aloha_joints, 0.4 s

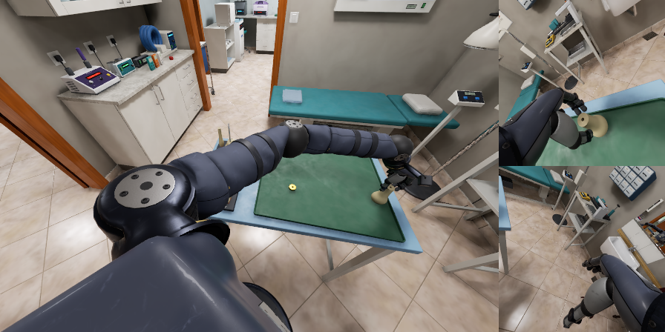R joints 40 124 -41 121 100 -45 23, 384 -493 285, 0 0 -100, 99 -17 0, 96, tips 15 -12 123, 21 106 124, 4 106 125, -13 107 122, -28 104 102. L joints 80 9 -89 49 74 -47 14, 724 7 87, 0 0 -100, -86 50 0, 36, tips 15 -21 125, 24 -72 125, 6 -73 126, -10 -40 66, -22 -39 59. Torso joints 721. Base. Head 51 48. Camera 100 61 592, 43 52 -74, 77 -63 0
[1.389, 0.160, -1.549, 0.860, 1.292, -0.812, 0.244, 0.38, 0.015, -0.021, 0.125, 0.024, -0.072, 0.125, 0.006, -0.073, 0.126, -0.010, -0.040, 0.066, -0.022, -0.039, 0.059, 0.694, 2.163, -0.721, 2.111, 1.750, -0.786, 0.400, 1.00, 0.015, -0.012, 0.123, 0.021, 0.106, 0.124, 0.004, 0.106, 0.125, -0.013, 0.107, 0.122, -0.028, 0.104, 0.102, 0.721, 0.000, 0.000, 0.000, 0.884, 0.831]

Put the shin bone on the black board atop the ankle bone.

[1.395, 0.157, -1.573, 0.852, 1.322, -0.796, 0.229, 0.36, 0.015, -0.024, 0.125, 0.024, -0.070, 0.125, 0.006, -0.070, 0.126, -0.010, -0.040, 0.065, -0.021, -0.040, 0.059, 0.694, 2.163, -0.718, 2.109, 1.753, -0.789, 0.398, 1.00, 0.015, -0.012, 0.123, 0.021, 0.106, 0.124, 0.004, 0.106, 0.125, -0.013, 0.107, 0.122, -0.028, 0.104, 0.102, 0.720, 0.000, 0.000, 0.000, 0.882, 0.831]
